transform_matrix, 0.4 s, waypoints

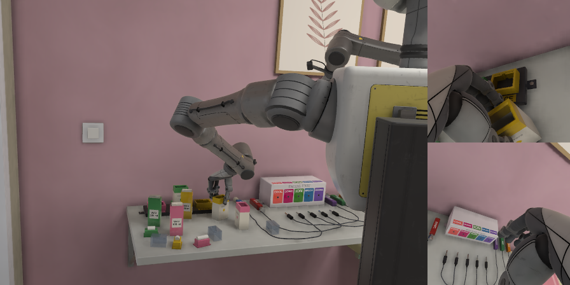R 611 93 455, 0 0 -100, 100 0 0, 104, tips 9 -10 133, 25 112 135, 7 113 135, -11 113 131. L 689 450 79, 0 0 -100, -58 -82 0, 34, tips 14 -23 134, 26 -73 135, 7 -73 135, -11 -43 70. Camera -765 304 563, 98 12 -17, 13 -99 5
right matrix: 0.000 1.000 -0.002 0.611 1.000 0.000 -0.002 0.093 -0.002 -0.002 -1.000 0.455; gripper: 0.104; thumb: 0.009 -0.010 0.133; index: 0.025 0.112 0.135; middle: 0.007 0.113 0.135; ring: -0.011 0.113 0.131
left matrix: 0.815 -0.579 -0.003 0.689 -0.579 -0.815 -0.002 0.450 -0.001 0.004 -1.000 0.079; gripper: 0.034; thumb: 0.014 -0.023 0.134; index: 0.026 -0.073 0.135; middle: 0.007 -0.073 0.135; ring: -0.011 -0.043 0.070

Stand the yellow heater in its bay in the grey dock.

right matrix: 0.000 1.000 -0.001 0.610 1.000 0.000 -0.001 0.093 -0.001 -0.001 -1.000 0.456
left matrix: 0.820 -0.572 -0.008 0.689 -0.572 -0.820 -0.007 0.450 -0.003 0.010 -1.000 0.099; gripper: 0.019; thumb: 0.016 -0.047 0.128; index: 0.024 -0.060 0.132; middle: 0.007 -0.062 0.131; ring: -0.011 -0.043 0.065
